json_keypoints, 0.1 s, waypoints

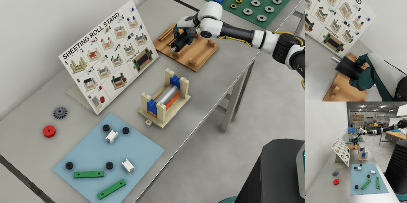R 456 -654 129, 0 -1 -100, 87 -50 0, 40, tips 15 19 124, 25 74 125, 6 74 125, -10 42 56, -22 42 51. Base. Camera 435 455 1233, 8 -57 -82, -99 -14 0
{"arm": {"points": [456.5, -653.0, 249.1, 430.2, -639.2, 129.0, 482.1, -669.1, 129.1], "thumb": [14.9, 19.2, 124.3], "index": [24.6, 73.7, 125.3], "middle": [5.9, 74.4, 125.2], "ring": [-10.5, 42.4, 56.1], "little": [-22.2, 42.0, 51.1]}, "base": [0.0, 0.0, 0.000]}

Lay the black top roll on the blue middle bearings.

{"arm": {"points": [469.7, -578.4, 287.8, 450.6, -567.1, 167.8, 489.8, -589.4, 167.9], "thumb": [19.3, 60.6, 108.1], "index": [21.8, 50.1, 118.3], "middle": [5.5, 53.5, 117.6], "ring": [-10.6, 42.6, 55.7], "little": [-21.5, 41.2, 50.7]}, "base": [-0.5, 0.1, -0.001]}
